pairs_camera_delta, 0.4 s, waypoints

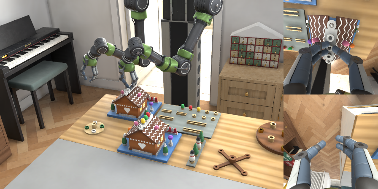R -331 -99 1983, -12 92 38, 92 24 -30, 25, tips 0 -21 146, 12 21 147, -12 21 147. L -66 -49 1722, 12 88 45, -90 -9 42, 7, tips 0 12 145, 12 -11 146, -12 -12 146. Base. Camera 951, -7 -88 -48

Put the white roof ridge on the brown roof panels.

R: position x=+0 y=+0 z=+0 rotation rx=+0.0 ry=+0.0 rz=+0.1 grip=+1 thumb thumb_x=+0 thumb_y=+0 thumb_z=+0 index index_x=+0 index_y=+0 index_z=+0 middle middle_x=+0 middle_y=+1 middle_z=+0 | L: position x=+1 y=+7 z=+4 rotation rx=+0.0 ry=-0.1 rz=+0.0 grip=-7 thumb thumb_x=+0 thumb_y=-9 thumb_z=-4 index index_x=+0 index_y=+7 index_z=-3 middle middle_x=+0 middle_y=+8 middle_z=-3 | base forward=+0 left=+0 turn_left=+0.0
